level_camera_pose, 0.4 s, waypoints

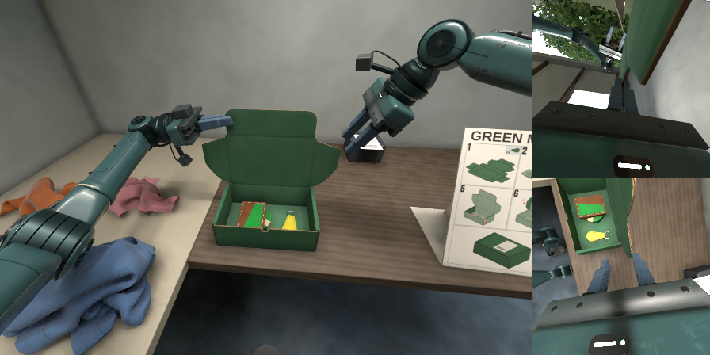R 182 221 440, -43 87 24, 10 -22 97, 40. L -88 194 489, 98 -18 -9, 8 -4 100, 2. Base. Head 0 36. Camera 454, 0 59 81, 100 0 0
R545555360457587524510478597040 L478548372598482491508496600002 B500500500 E500500

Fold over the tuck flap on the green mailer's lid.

R544559361457587524510478597033 L477549365598482488508482598001
